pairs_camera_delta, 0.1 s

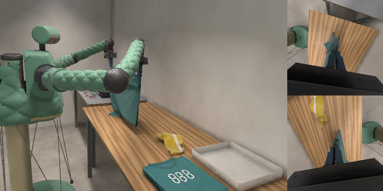R -27 -137 1469, 3 96 26, -90 14 -41, 4. L -306 -282 2035, 4 96 27, 90 -15 41, 5. Base. Camera 644, 5 -97 -23

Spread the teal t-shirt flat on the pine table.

R: position x=+21 y=+20 z=+15 rotation rx=-0.3 ry=+0.0 rz=+0.4 grip=-2 | L: position x=+21 y=+20 z=+15 rotation rx=-0.4 ry=-0.3 rz=+1.1 grip=+1 | base forward=+0 left=+0 turn_left=+0.0
